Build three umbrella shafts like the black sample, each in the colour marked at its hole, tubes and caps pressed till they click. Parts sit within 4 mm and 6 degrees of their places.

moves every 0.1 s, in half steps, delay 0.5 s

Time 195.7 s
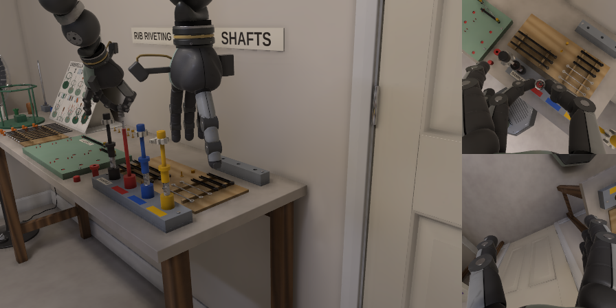C519 R486550406499600499467500594126t500425645i523574647m500574647r477574647e440437362 L427556510510583554596506474009t500516644i523422644m500488646r477421645e414437515

hold
hold
hold
hold
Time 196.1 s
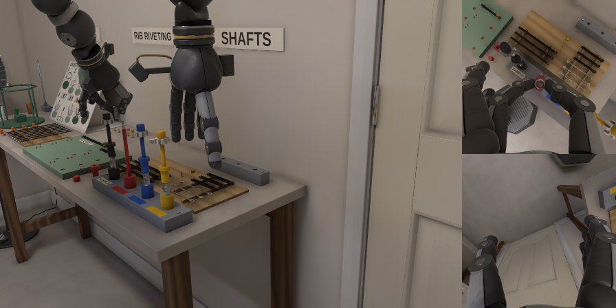C519 R486550406499600499467500594126t500425645i523574647m500574647r477574647e440437362 L426556505510583554596506474009t500516644i523422644m500488646r477421645e414438511

L498498503
L500498509
L501500514
L501500514
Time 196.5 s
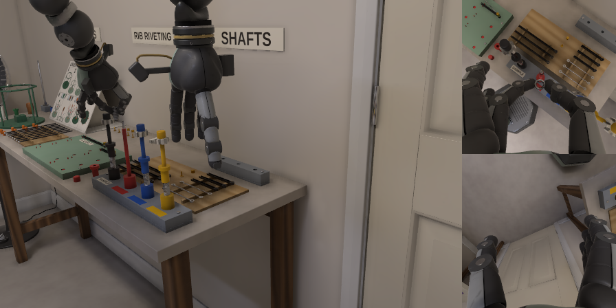C519 R486550406499600499467500594126t500425645i523574647m500574647r477574647e440437362 L426556505510584554596506474009t500516644i523422644m500488646r477421645e414438511

L500500512
L501498510
L500498512
L500500512
L499502511
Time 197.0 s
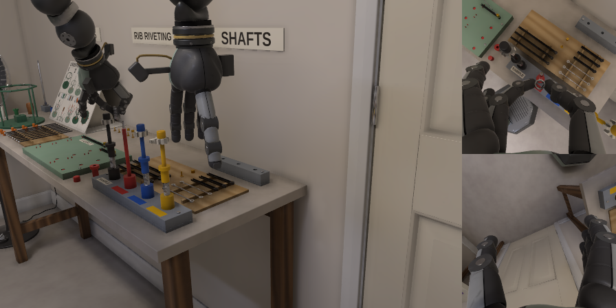C519 R486550406499600499467500594126t500425645i523574647m500574647r477574647e440437362 L426556506510583554596506474009t500516644i523422644m500488646r477421645e414438512

L499502511
L500504509
L499506506
L498508503
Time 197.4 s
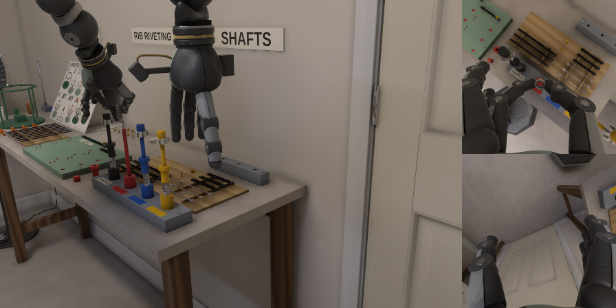C519 R486550406499600499467500594126t500425645i523574647m500574647r477574647e440437362 L427556508510584554596506474009t500516644i523422644m500488646r477421645e414437514

L497508501
L497510501t500489496i500500501m500515494r500501500
L497510501
L497510501
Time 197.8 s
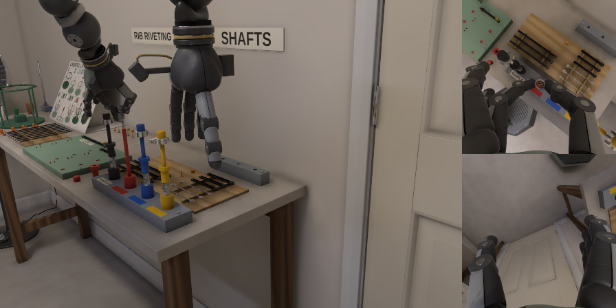C519 R486550406499600499467500594126t500425645i523574647m500574647r477574647e440437362 L427557510510584554596506474009t500516644i523422644m500488646r477421645e414438515

L499510502
L499510502
L497510501
L495510502
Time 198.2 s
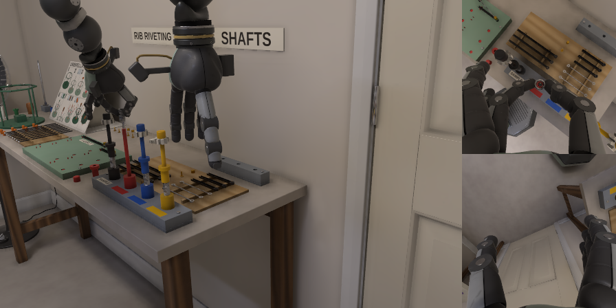C519 R486550406499600499467500594126t500425645i523574647m500574647r477574647e440437362 L428560511510583554596506474009t500516644i523421645m500488646r477422645e415440515

L496510503
L497510501
L497508501
hold
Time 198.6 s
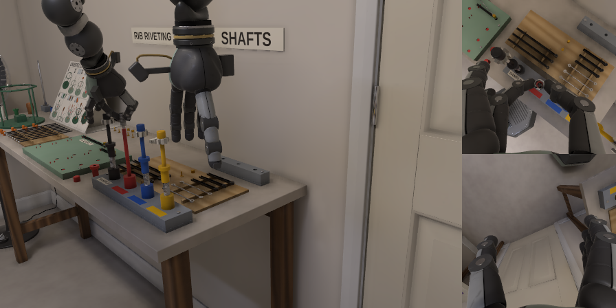C519 R486550406499600499467500594126t500425645i523574647m500574647r477574647e440437362 L428562511510584554596506474009t500515644i523422645m500488646r477422645e416442514

L497500501
L497500501
hold
L496502503
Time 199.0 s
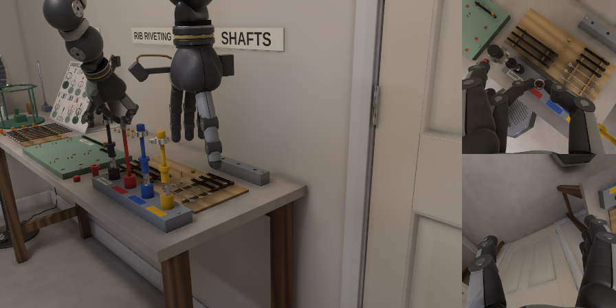C519 R486550406499600499467500594126t500425645i523574647m500574647r477574647e440437362 L428564510510584554596506474009t500515644i523422645m500488646r477422645e417444514

L496514503
L497530501
L497548501e521552503
L497560501e525568505
L496568503
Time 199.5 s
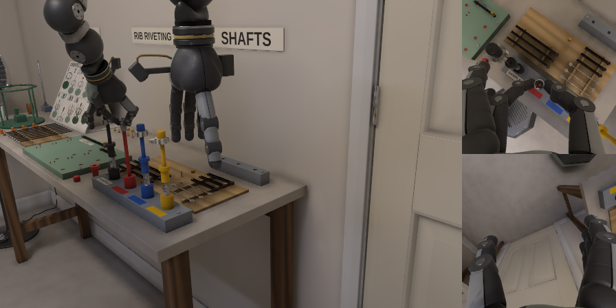C519 R486550406499600499467500594126t500425645i523574647m500574647r477574647e440437362 L428565511510583554596506474009t500515644i523422645m500488646r477422645e418444514

L496570503e520574502
L497568501e517578514
L497564501t500493497m500512495e511572504
L496552503t500497499m500504498e507558504
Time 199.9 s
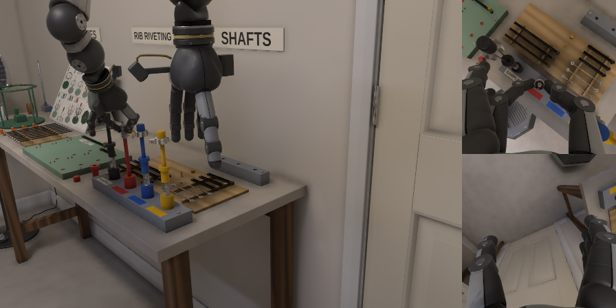C519 R486550406499600499467500594126t500425645i523574647m500574647r477574647e440437362 L428572511510584554596506474009t500515644i523422645m500488646r477422645e420451513

L497536501t500501500m500499500e503540502
L497520501
Lt500501500
Lt500501500m500499500
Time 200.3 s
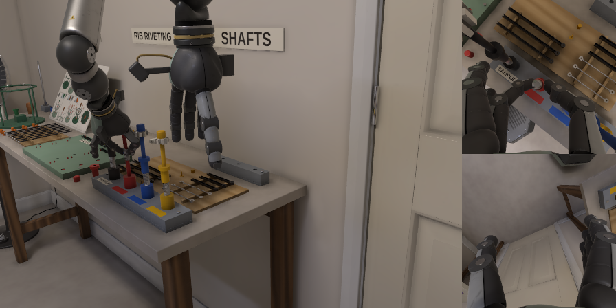C519 R486550406499600499467500594126t500425645i523574647m500574647r477574647e440437362 L427589511509584554596506474009t500515644i523422645m500488646r477422645e425471514

Lt500503500m500497500
Lt500505500m500496500
L496494503t500504500i500497499r500497499
L497476501i500487492m500497500r500487493
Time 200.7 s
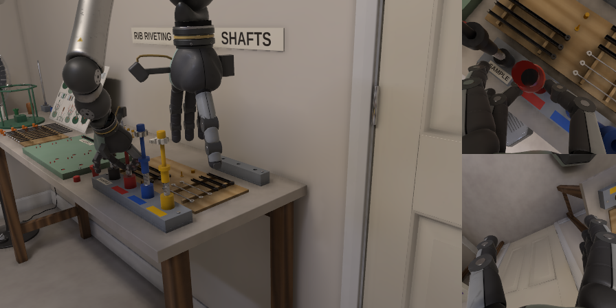C519 R486550406499600499467500594126t500425645i523574647m500574647r477574647e440437362 L427596511510583554596506474013t500517644i523422645m500486647r477422645e425476514

L497454501i500486492r500486492
L497432501i500486492m500498500r500486492
L497416501t500500501i500487491r500487491
L497408501i500491493r500490492e483418509
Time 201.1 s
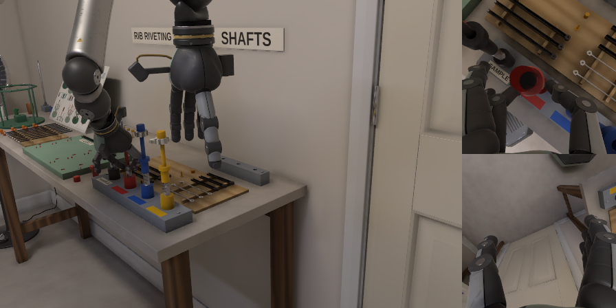C519 R486550406499600499467500594126t500425645i523574647m500574647r477574647e440437362 L427596511510583554596506474019t500520644i523422645m500483647r477422645e425476514

L497406501t500502501i500496496m500498500r500494494e476406498
L495408502t500506500i500496496m500495500r500497497e467398493
L493412505499498502500t500507500m500493500e460402498
L479424521497496501500e461420529
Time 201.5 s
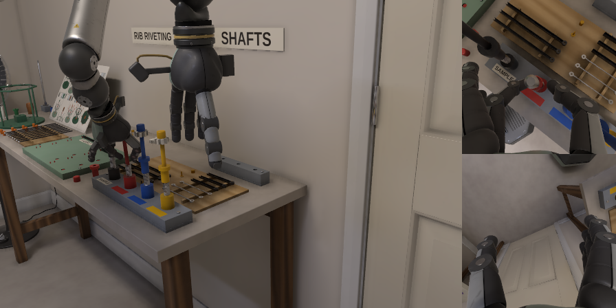C519 R486550406499600499467500594126t500425645i523574647m500574647r477574647e440437362 L427587511510584554596505474023t500521644i523408638m500481647r477408638e425469516

L461438540493492501500e463440562
L444456563491490500500e463454587
L431480578490488501500e464472597
L425502582488486500500e466492602
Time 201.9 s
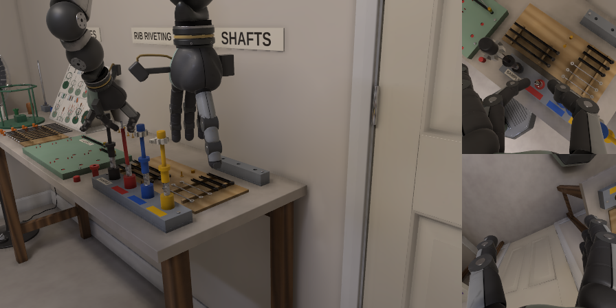C519 R486550406499600499467500594126t500425645i523574647m500574647r477574647e440437362 L427567511510584554596505474026t500523645i523400632m500478647r477402633e419449517

L427518578488484500500e469506602
L446524557490488501500e478516577
L464524535493492501500e489524556
L476522523495494502500e497558571
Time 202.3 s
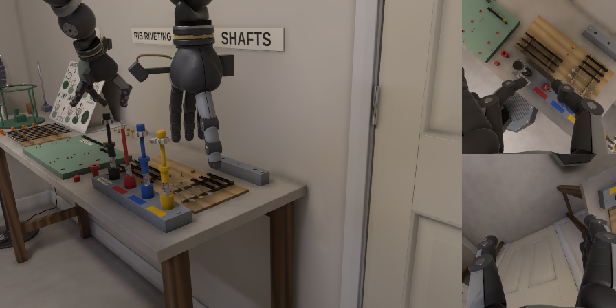C519 R486550406499600499467500594126t500425645i523574647m500574647r477574647e440437362 L418553521507586550598504479037t500528645i523398629m500473647r477401633e409433534

L478522522495494502500e491616614
L479524530496492500500e483616605
L470542541494490499500e470590582
L459566546491488500500e463560566
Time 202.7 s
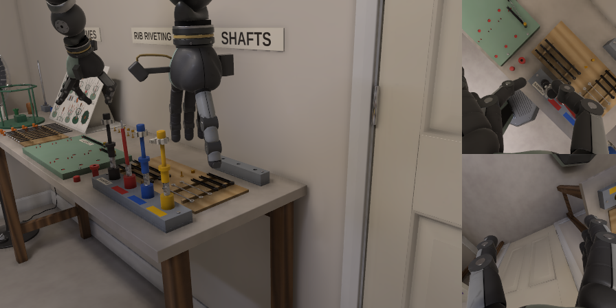C519 R486550406499600499466500594126t500425645i523574647m500574647r477574647e440437362 L405556535502590543599503488038t500529645i523398629m500473647r477401633e404435551

L456586542488486500500e464544553
L464596535487484499500e462554548
L476602526488486500500e465572547
L485602519488488500500e462590543
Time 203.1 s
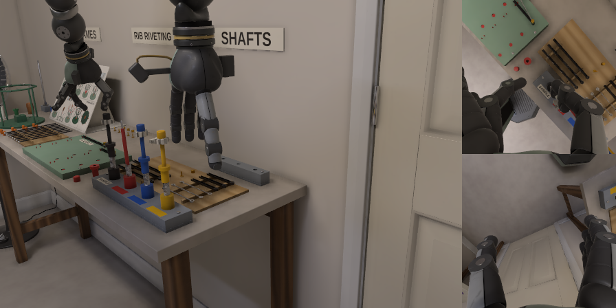C519 R486550406499600499467500594126t500425645i523574647m500574647r477574647e440437362 L401562540499592539600504494038t500529645i523398629m500473647r477401633e400456572

L490590513491490500500e463586537
L494570506494494499500e470570525
L497540501497496498500e482542513
L498514499
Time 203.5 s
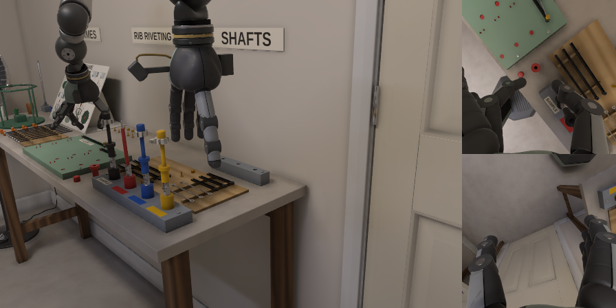C519 R486550406499600499467500594126t500425645i523574647m500574647r477574647e440437362 L393579548495595532600504503038t500529645i523398629m500473647r477401633e394464581

hold
hold
hold
hold
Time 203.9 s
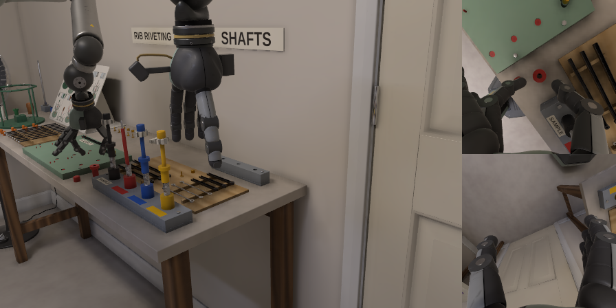C519 R486550406499600499467500594126t500425645i523574647m500574647r477574647e440437362 L391599551492596525599505510038t500529645i523398629m500473647r477401633e386484588

L496510503
L496524503e491528504
L496532503e485540506
L497532501t500498500m500502500e490536501
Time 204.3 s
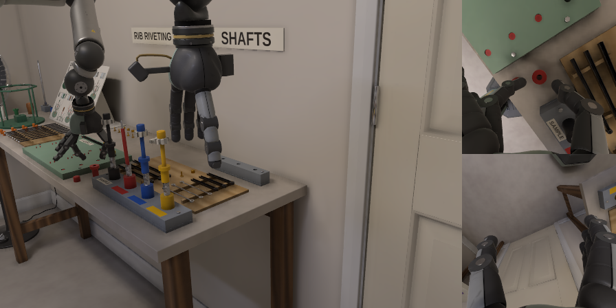C519 R486550406499600499467500594126t500425645i523574647m500574647r477574647e440437362 L391600551493597525599505511038t500529645i523398629m500473647r477401633e386484589

L497528501t500495500m500506500e493528501
L498522499e492524502
L498512499t500495500m500506500
Lt500495500m500506500
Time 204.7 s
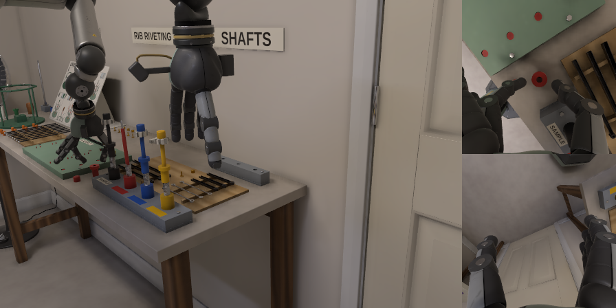C519 R486550406499600499467500594126t500425645i523574647m500574647r477574647e440437362 L391604551493597525599505511038t500529645i523398629m500473647r477401633e385486589

Lt500495500m500506500
Lt500497500m500502500
Lt500495498i500501501m500508497r500497497
L497496501t500491497i500504504m500515494r500500499
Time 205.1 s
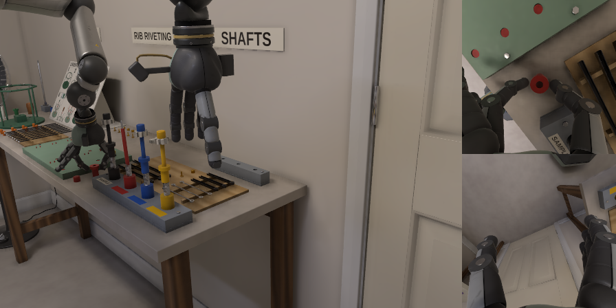C519 R486550406499600499467500594126t500425645i523574647m500574647r477574647e440437362 L391609551493597525599505511029t500525645i523398629m500478647r477401633e383493589

L497476501t500487495i500506505m500520491r500503503
L498452499500498500500i500506505m500519492r500505504
L500424496500494500500t500486495i500506505m500518493r500505504
L501406494500492500500i500506505m500516494r500505503e499438506
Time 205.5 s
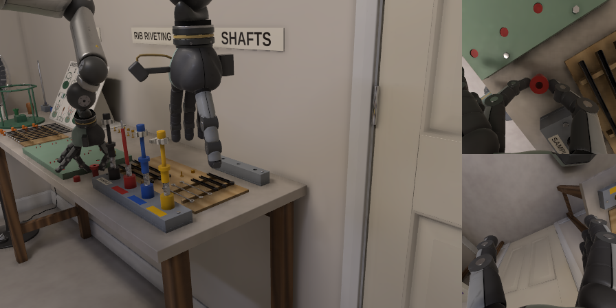C519 R486550406499600499467500594126t500425645i523574647m500574647r477574647e440437362 L391609551493597525599505511024t500522645i523398629m500480647r477401633e383494589

L505394491500490500500i500507505r500504503e508418498
L510392487502488501500e519400486
L515392481502488501500e524388474
L518394476499488502500i500505503e513390468
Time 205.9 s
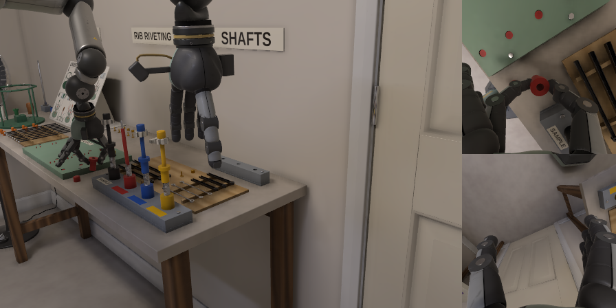C519 R486550406499600499467500594126t500425645i523574647m500574647r477574647e440437362 L391600551493597525599504513017t500520644i523404634m500485645r477406637e381488591

L525400468499486502500e512394463
L531404460499486502500i500505503e513398452
L542412450500486500500e519410444
L549424440500486500500e525418434
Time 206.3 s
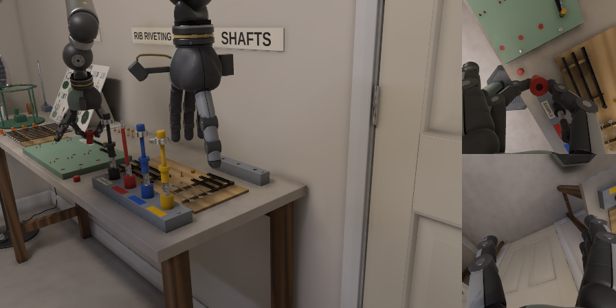C519 R486550406499600499467500594126t500425645i523574647m500574647r477574647e440437362 L394577548491597524598504521017t500519644i523411640m500484645r477411640e384467589

L557440435499486502500e535440428
L563454428499486502500i500502501r500501500e546464430
L569474422500486500500e558488429
L569494422500488500500e562504429
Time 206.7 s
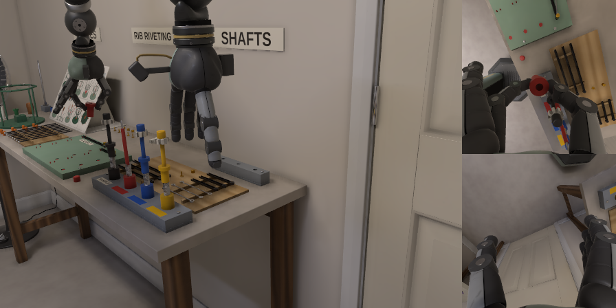C519 R486550406499600499467501594126t500425645i523574647m500574647r477574647e440437362 L401556540488597523595504531017t500519644i523415642m500484645r477411640e386445579

L568512423498490499500i500502501r500504502e564518426
L562526429498490499500r500506503e560528430
L544536446
L524536470499496497500r500505503
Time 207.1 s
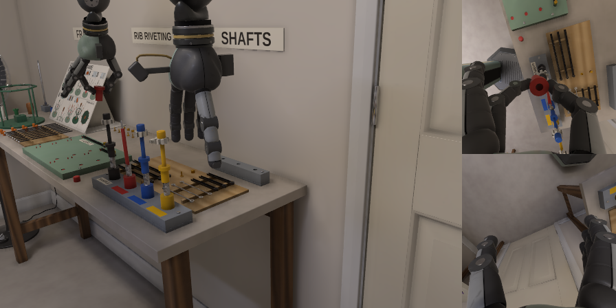C519 R486550406499600499467500594126t500425645i523574647m500574647r477574647e440437362 L415546524485596522591505541017t500519644i523417643m500484645r477412641e396436563

L509522489i500501500r500505502
hold
L498498503500500500500
Li500502501
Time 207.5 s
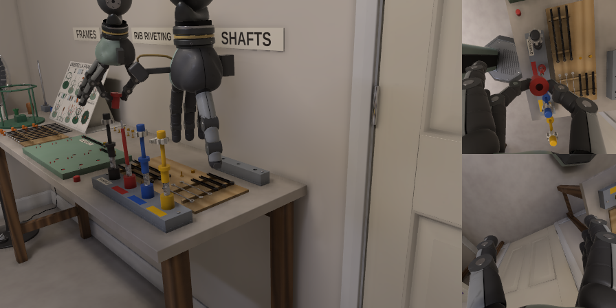C519 R486551406499600499467500594126t500425645i523574647m500574647r477574647e440437362 L427550510483596521588505546017t500519644i523418644m500484645r477416642e406439551

hold
hold
L496496503502500497500
L494494503503500495500
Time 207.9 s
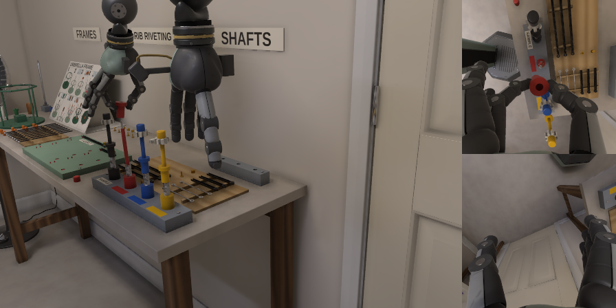C519 R486550406499600499467500594126t500425645i523574647m500574647r477574647e440437362 L430554507484597520588505548017t500519644i523420644m500484645r477422645e410443547

L495494502504500493500
L496496503505500491500
L496500503505500491500
L496504503506500490500
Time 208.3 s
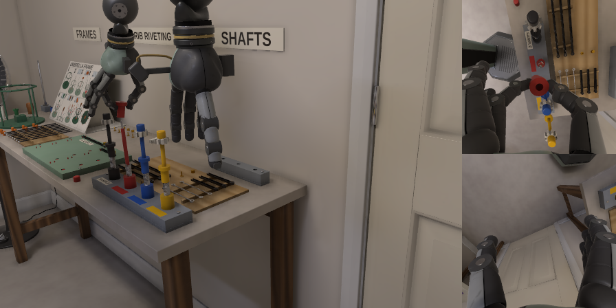C519 R486550406499600499467500594126t500425645i523574647m500574647r477574647e440437362 L430554507484596521588505548017t500519644i523421645m500484645r477422645e411443547

L495506502506500490500
L496506500506500490500
L496506500505500491500
L497504501504500493500
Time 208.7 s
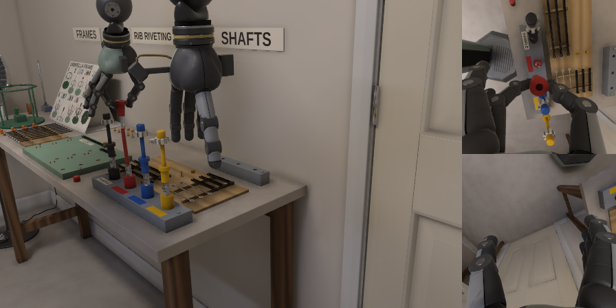C519 R486550406499600499467500594126t500425645i523574647m500574647r477574647e440437362 L430553508490596524588497548017t500519644i523422645m500484645r477422645e410442546

L496502503
L496500503501500498500
hold
hold
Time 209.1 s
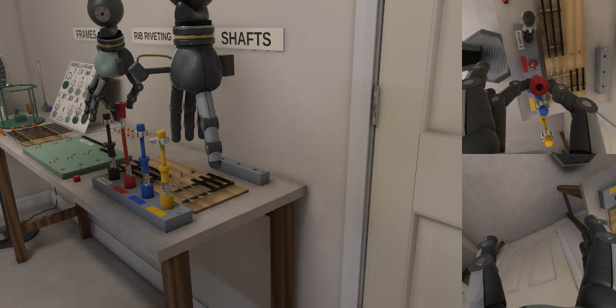C519 R486550406499600499467500594126t500425645i523574647m500574647r477574647e440437362 L430555508496596528587489547017t500519644i523422645m500484645r477422645e411442544

hold
L495500504
L493500508
L491500511
L491500511
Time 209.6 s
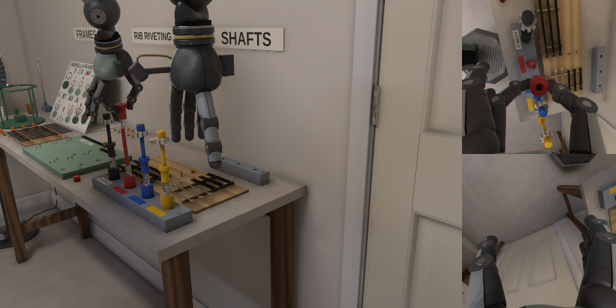C519 R486550406499600499467500594126t500425645i523574647m500574647r477574647e440437362 L430555508499595530587487547017t500519644i523422645m500484645r477422645e412442543

L491500511
L491500511
L492500510i500501500m500516494
L492502510
L494506506
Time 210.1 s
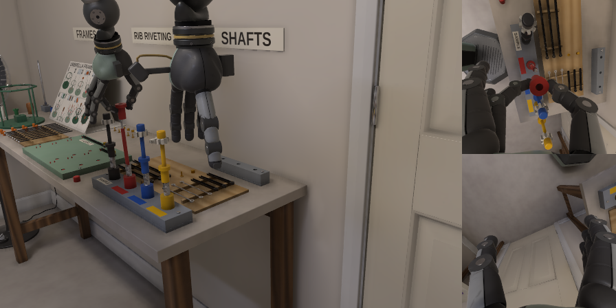C519 R486550406499600499467500594126t500425645i523574647m500574647r477574647e440437362 L429556509499595530587487547017t500519644i523422645m500484645r477422645e411442544

L496508503
L499508502
L499508502
L497510501
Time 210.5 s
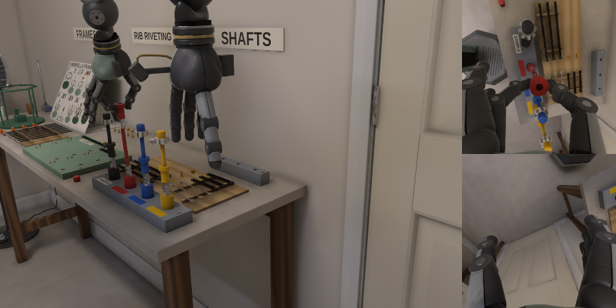C519 R486550406499600499467500594126t500425645i523574647m500574647r477574647e440437362 L428556511499596530587487547017t500519644i523422645m500484646r477422645e410442546

L495510502
L496510503
L497510501
L497510501
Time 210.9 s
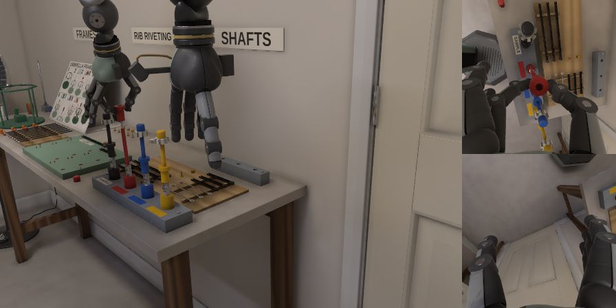C519 R486550406499600499467500594126t500425645i523574647m500574647r477574647e440437362 L427558512499595530587487547017t500519644i523423645m500484646r477422645e411443546

L497510501
L496510503e503502495
L496508503
L497508501
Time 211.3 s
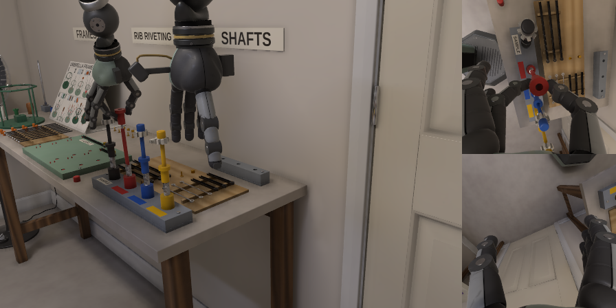C519 R486550406499600499467500594126t500425645i523574647m500574647r477574647e440437362 L427560512499595530587487547017t500519644i523423645m500484646r477422645e412445546

L497508501
L497506501
hold
hold
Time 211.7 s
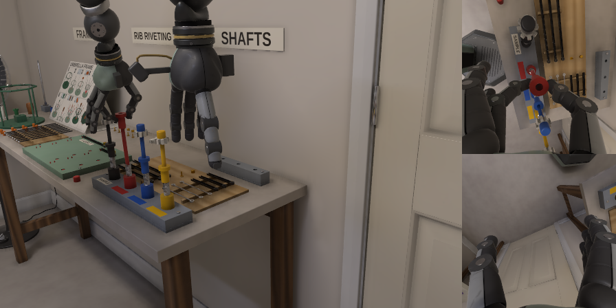C519 R486550406499600499467500594126t500425645i523574647m500574647r477574647e440437362 L427563512499595530587487547017t500519644i523423645m500484646r477422645e413446545

hold
L497512501
L497530501
L500548500
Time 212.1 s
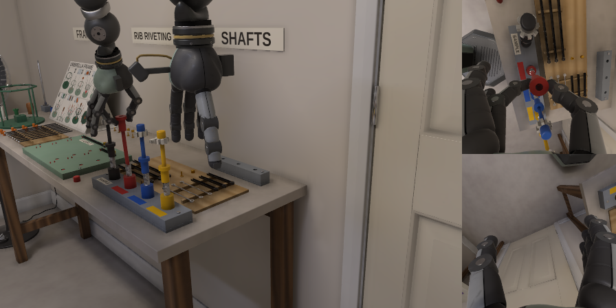C519 R486550406499600499467500594126t500425645i523574647m500574647r477574647e440437362 L427564512499595530587487547017t500519644i523423645m500484646r477422645e413447545

L501558498
L500564500
L498564499t500491496m500512496
L498552499t500497499m500504499
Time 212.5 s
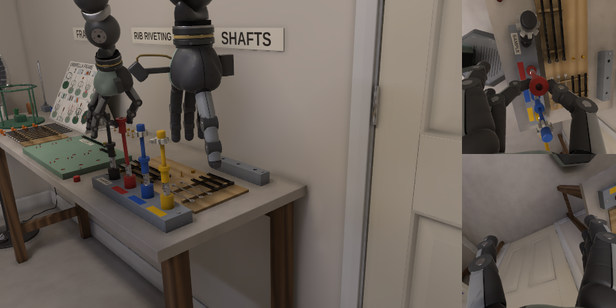C519 R486550406499600499467500594126t500425645i523574647m500574647r477574647e440437362 L427566512499595530587487547017t500519644i523423645m500484646r477422645e414448545

L498534499t500501500m500500499
L498516499m500500499
L497504501t500501500m500500499
Lt500501500m500499500
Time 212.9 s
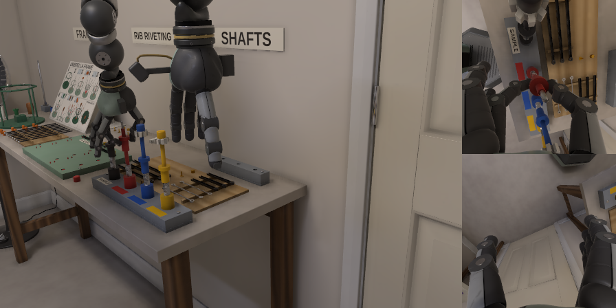C519 R486550406499600499467500594126t500425645i523574647m500574647r477574647e440437362 L428581511498595530587487547017t500519644i523423645m500484646r477422645e419461542

Lt500503500m500497500
Lt500507500i500492496m500493501r500492496
L497494501i500484491m500493501r500486492
L497478501i500483491r500486492e497482498
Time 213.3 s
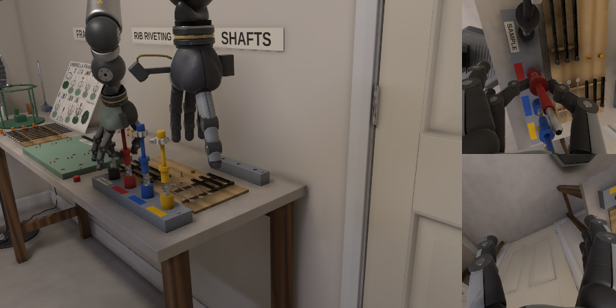C519 R486550406499600499467500594126t500425645i523574647m500574647r477574647e440437362 L428586511499595530587487547020t500520644i523423645m500482646r477422645e420464541

L497458501i500484490r500487492e491462504
L497434501i500489492r500490493
L496418500i500493494r500491493
L496412503r500494495
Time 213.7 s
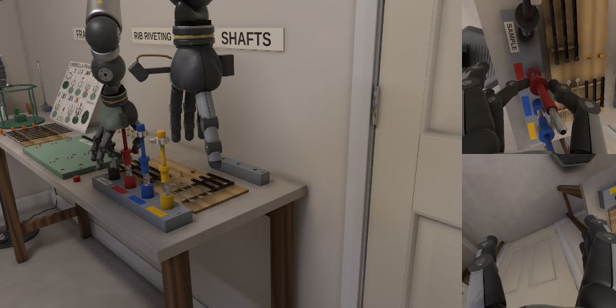C519 R486550406499600499467500594126t500425645i523574647m500574647r477574647e440437362 L428586511499595530587487547031t500525645i523416642m500477646r477416642e420464541

L495418504t500502500m500498500r500496497
L497430517t500503500i500497497m500496500r500498498
L496450537499502502500m500497500r500499499
L493468567499504502500e459472553
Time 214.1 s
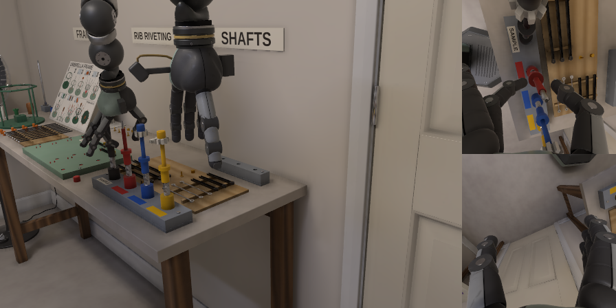C519 R486550406499600499467500594126t500425645i523574647m500574647r477574647e440437362 L428573511499596530587486547035t500528645i523400632m500475647r477402633e417454543

L491482594499506502500e450478569
L491492607499508502500
L490500609501508503500
L490506609501508503500
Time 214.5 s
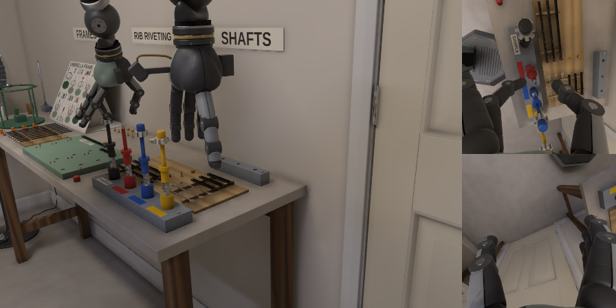C519 R486550406499600499467500594126t500425645i523574647m500574647r477574647e440437362 L428558515499596529588487547040t500530645i523399631m500472647r477398630e410443549

L491508607499508502500
L490512604499508502500e442512559
L492516605501508503500e444526560
L493518604501508503500e442542564
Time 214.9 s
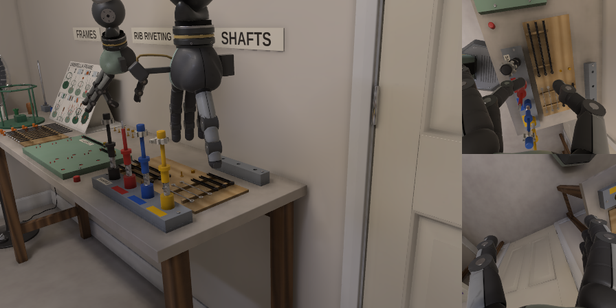C519 R486550406499600499467500594126t500425645i523574647m500574647r477574647e440437362 L426556536499596529590489542041t500530645i523400631m500471647r477398629e398441565

L491520603499510502500e438550562
L492524605501510503500e443550553
L492526605501510503500e444552547
L491526603500510504500e452552537
